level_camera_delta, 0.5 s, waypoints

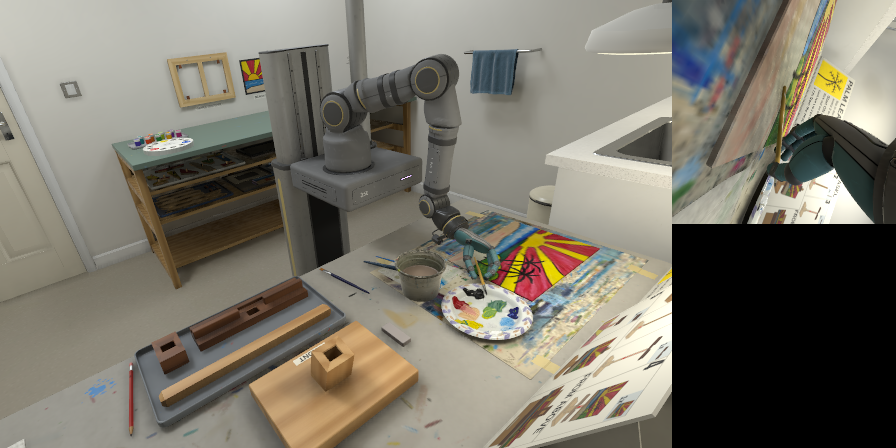R 287 534 732, -19 53 -82, 98 0 -22, 14, tips 13 26 105, 18 52 105, 4 52 105. Base. Camera 551, -4 45 89, 100 10 0

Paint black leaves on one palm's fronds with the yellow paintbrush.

R500502500500500500489t500506500i500496500m500495500 B500500500
